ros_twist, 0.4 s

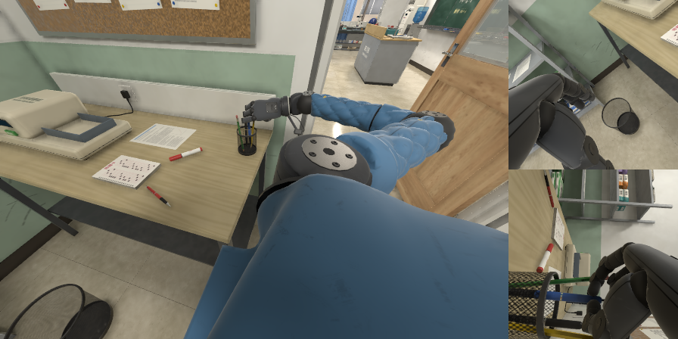R 318 -647 149, 77 -39 -50, 58 76 31, 0, tips 17 34 108, 25 54 109, 6 44 66, -14 43 58. L 495 -47 238, 0 0 -100, -100 0 0, 96, tips 17 13 122, 29 -106 123, 6 -107 125, -18 -107 121. Camera 128 -82 444, 20 -71 -68, -96 -28 0

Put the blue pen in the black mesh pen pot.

right_twist: {linear: {x: -0.002, y: 0.000, z: -0.049}, angular: {x: 0.00, y: 0.00, z: 0.00}}
right_gripper: {position: 0.000}
right_thumb: {thumb_x: 0.000, thumb_y: 0.000, thumb_z: 0.000}
right_index: {index_x: 0.000, index_y: 0.000, index_z: 0.000}
right_middle: {middle_x: 0.000, middle_y: 0.000, middle_z: 0.000}
right_ring: {ring_x: 0.000, ring_y: 0.000, ring_z: 0.000}
left_twist: {linear: {x: 0.000, y: 0.000, z: 0.000}, angular: {x: 0.00, y: 0.00, z: 0.00}}
left_gripper: {position: 0.096}
left_thumb: {thumb_x: 0.000, thumb_y: 0.000, thumb_z: 0.000}
left_index: {index_x: 0.000, index_y: 0.000, index_z: 0.000}
left_middle: {middle_x: 0.000, middle_y: 0.000, middle_z: 0.000}
left_ring: {ring_x: 0.000, ring_y: 0.000, ring_z: 0.000}
